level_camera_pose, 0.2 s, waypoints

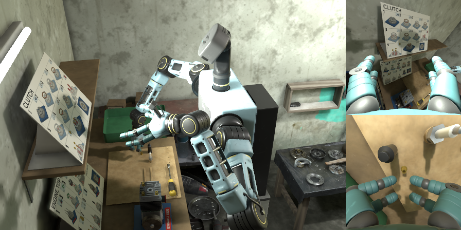R -234 1267 1579, -9 100 2, -20 0 -98, 21, tips 19 -19 109, 19 18 109, -19 19 109, -19 -18 109. L -136 665 955, -82 32 47, 41 -23 88, 112, tips 19 66 131, 19 -66 131, -19 -66 131, -19 66 131. Base. Camera 1305, -2 55 83, 100 3 0
R441817645491600502480500402021t500500500i500500500m500500500r500500500 L466666489418532547541477588112t500500500i500500500m500500500r500500500 B500500500

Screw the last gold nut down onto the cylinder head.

R441819645491600502480500402021
